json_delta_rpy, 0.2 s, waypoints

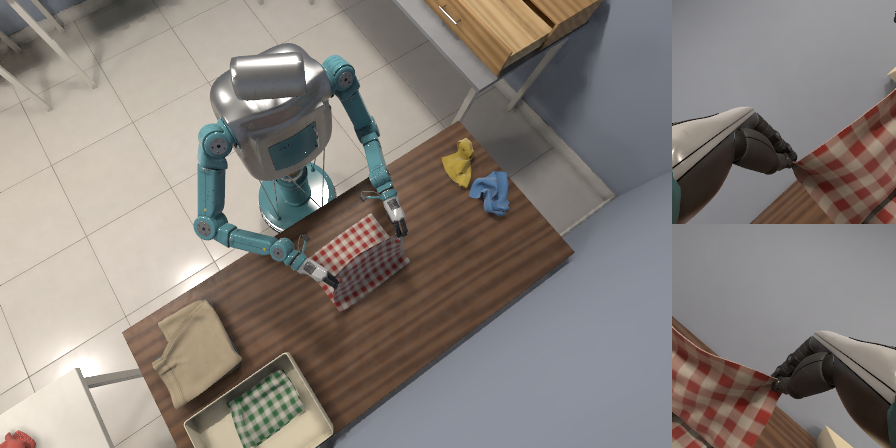R 641 -154 189, 64 30 -71, 69 18 70, 0, tips 15 42 125, 23 48 125, 6 49 126. L 623 145 189, 69 -12 -71, -70 12 -70, 0, tips 11 -43 124, 20 -45 124, 4 -49 126. Base. Camera 787 -250 1487, -24 16 -96, 55 83 0

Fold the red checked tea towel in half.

{"right": {"position": {"x": -27.2, "y": -1.2, "z": -19.9}, "rotation": {"roll": -0.1, "pitch": 0.1, "yaw": 0.1}, "thumb": {"thumb_x": 3.6, "thumb_y": 27.0, "thumb_z": -12.3}, "index": {"index_x": -4.2, "index_y": -17.3, "index_z": -8.1}, "middle": {"middle_x": -1.7, "middle_y": -10.9, "middle_z": -5.9}}, "left": {"position": {"x": -30.3, "y": -1.3, "z": -19.9}, "rotation": {"roll": -0.1, "pitch": 0.6, "yaw": 0.0}, "thumb": {"thumb_x": 7.0, "thumb_y": -26.7, "thumb_z": -12.2}, "index": {"index_x": -1.4, "index_y": 14.3, "index_z": -6.7}, "middle": {"middle_x": 1.0, "middle_y": 9.5, "middle_z": -5.5}}}
